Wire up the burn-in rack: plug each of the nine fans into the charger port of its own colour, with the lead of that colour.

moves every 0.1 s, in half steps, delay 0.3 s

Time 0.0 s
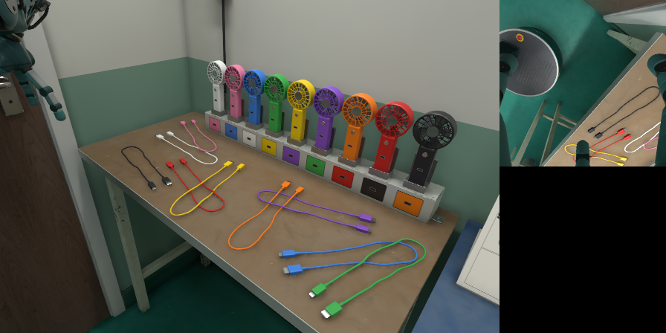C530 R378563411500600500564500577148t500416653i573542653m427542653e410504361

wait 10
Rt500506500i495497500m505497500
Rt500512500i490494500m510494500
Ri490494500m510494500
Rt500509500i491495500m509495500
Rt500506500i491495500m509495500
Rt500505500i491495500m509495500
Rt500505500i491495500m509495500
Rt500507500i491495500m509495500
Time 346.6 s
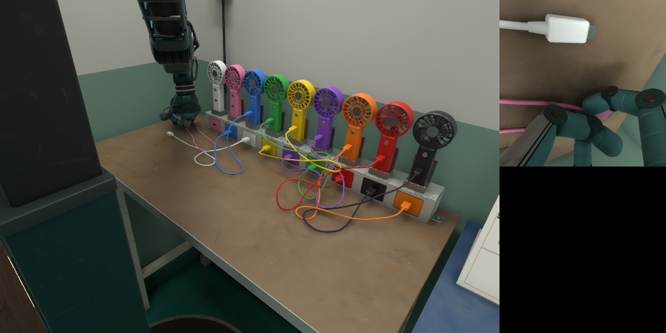C530 R446610502481588543466453581015t500529605i508505633m492504633e459529429

hold
R500496500
R500492500
R501484499
R502474496500504500500
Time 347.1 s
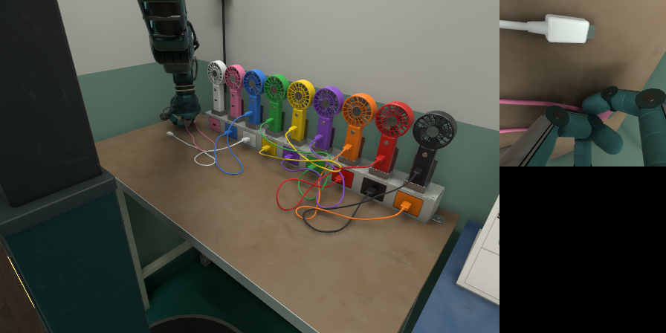C530 R446610502481588543466453581015t500530607i508505632m492505632e459529429

R505460487500512500500
R506452478503522500500
R509460463503536500500
R511474454503548500500
R514488448503552500500
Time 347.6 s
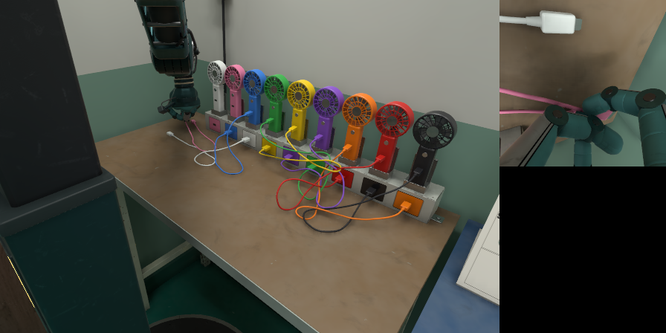C530 R446603500484588545470452583015t500530607i508505632m492505632e459533426

R514496448506554500500
R514502448507554499500
R514504448507554499500
R515506449504554499500
R514508451500554500500
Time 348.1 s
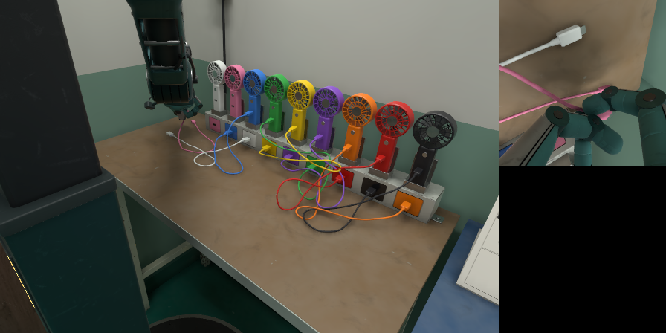C530 R450598488505586551508449586015t500530607i508505632m492505632e460545411

R517514457496554501500
R522520462490550504500
R527526482486538508500
R532528505484526512500
R531524518487514512500
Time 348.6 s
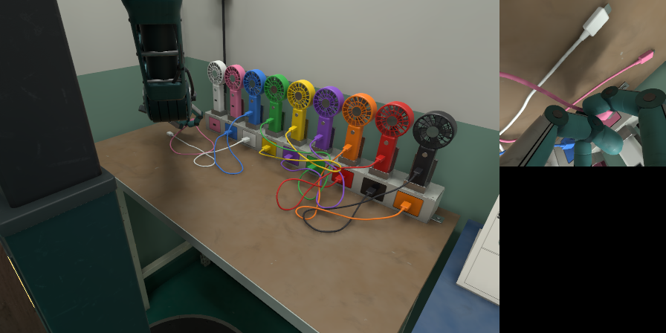C530 R455600476529586543546448572015t500530607i508505632m492505632e460551400

R524518519490506510500
R515510513493502507500
R508506509
R504502504499500501500
hold
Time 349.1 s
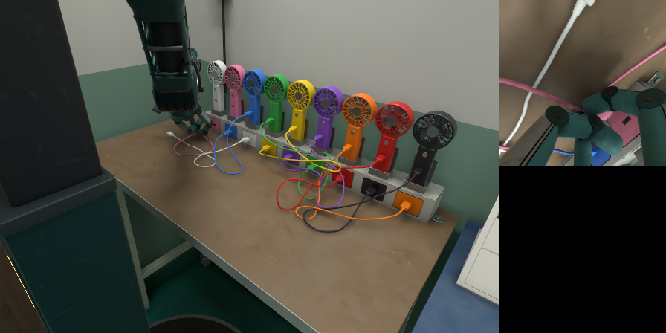C530 R462607477527593527562462568015t500530607i508505632m492505632e464547408

hold
hold
R504498502
R506496503
R508492506500502500500
R510490507499502501500
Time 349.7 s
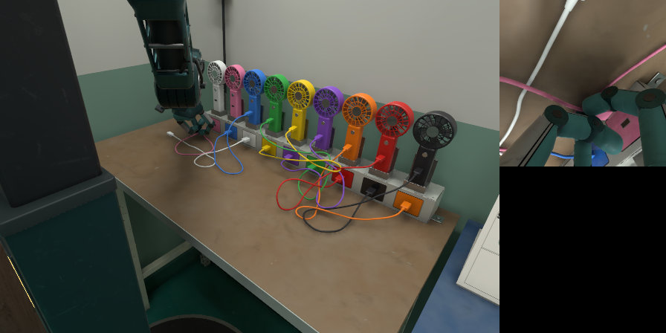C530 R463607478526593526563463568015t500530607i508505632m492505632e464547409

R510492507499502501500
R508494506
R507496504
R507498504
R506500506
